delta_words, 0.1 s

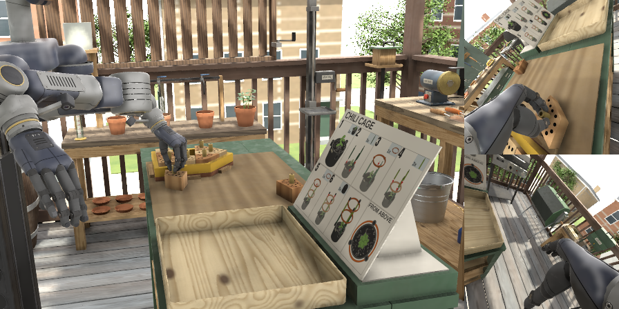R -299 310 793, 3 100 -4, 75 -5 -66, 96, tips 15 -12 123, 21 106 124, 4 106 125, -13 107 122, -28 104 102. L -206 480 1584, 5 100 -2, -86 5 51, 9, tips 15 -33 124, 24 -58 125, 6 -58 125, -10 -40 65, -21 -39 59. Base. Camera 559, -1 27 96, 100 3 0

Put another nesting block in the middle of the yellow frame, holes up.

R right 0 L up 5 close 9t501494498i499501500m500503499r500500498l501500498
